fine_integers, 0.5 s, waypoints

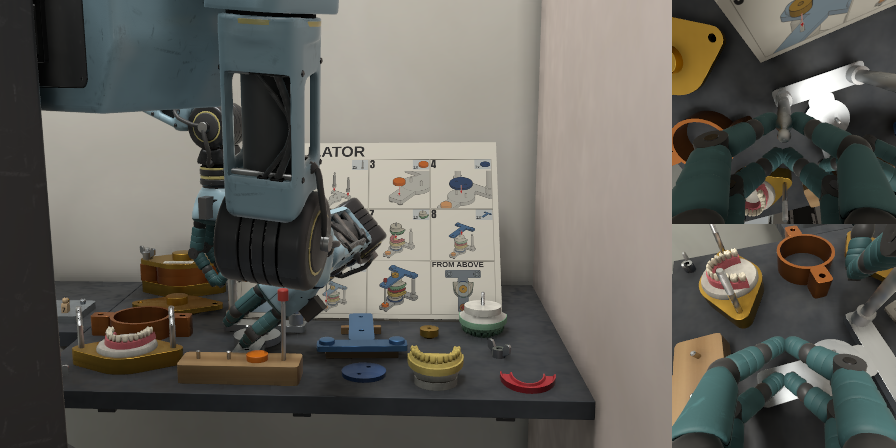R 312 96 40, -25 71 -66, 94 34 0, 0, tips 19 -5 131, 19 8 130, -19 7 129, -19 -6 129. L 362 185 92, 0 0 -100, 26 -97 0, 8, tips 19 12 130, 19 -12 130, -19 -6 130, -19 4 130. Base. Camera -428 -743 398, 73 65 -19, 66 -75 -1
31201,9588,3987,-13711,-19420,-6148,0,1857,-520,13052,1857,773,13038,-1857,664,12904,-1857,-647,12909,36234,18469,9215,31110,4043,-18,809,1918,1197,13042,1857,-1231,13019,-1857,-606,13015,-1857,425,13033,0,0,0

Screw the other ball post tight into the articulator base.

31103,9546,3370,-13730,-19419,-6087,0,1857,-407,12954,1857,448,12886,-1857,529,12845,-1857,-552,12926,37101,20543,9236,27604,-14872,-55,0,1892,-116,12491,1857,791,12000,-1857,1365,11852,-1857,-1600,11778,-19,-2,1
